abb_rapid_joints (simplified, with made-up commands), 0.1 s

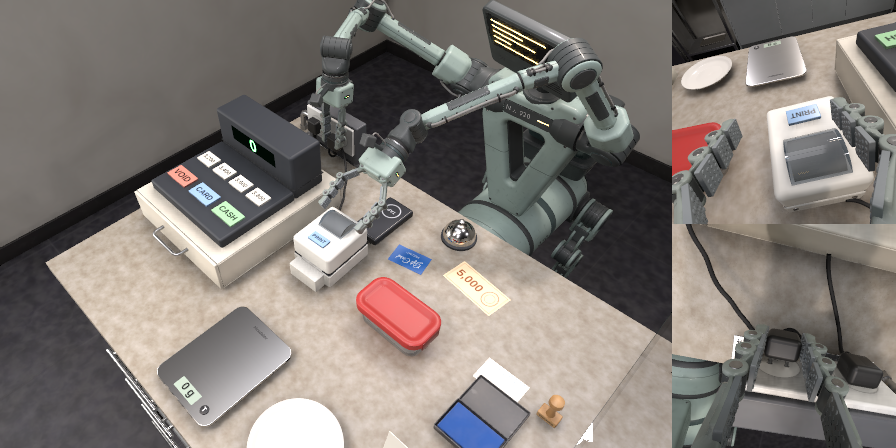R joints -40 126 59 93 -65 96 34, 538 -315 92, 10 1 -99, 0 -100 -1, 35. L joints 146 -11 -147 79 -87 34 92, 761 -55 153, 90 0 -44, 0 -100 0, 94. Torso joints 205. Camera 1314 529 968, -47 -51 -72, -72 70 -3
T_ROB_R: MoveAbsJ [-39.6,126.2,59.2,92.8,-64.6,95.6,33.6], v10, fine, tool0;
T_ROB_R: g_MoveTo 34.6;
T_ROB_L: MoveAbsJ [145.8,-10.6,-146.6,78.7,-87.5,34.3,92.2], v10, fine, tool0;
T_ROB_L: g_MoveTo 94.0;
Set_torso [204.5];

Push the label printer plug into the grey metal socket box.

T_ROB_R: MoveAbsJ [-39.1,125.3,59.5,94.5,-64.6,96.8,34.6], v80, fine, tool0;
T_ROB_R: g_MoveTo 25.6;
T_ROB_L: MoveAbsJ [146.0,-10.6,-146.6,78.9,-87.5,34.4,92.2], v10, fine, tool0;
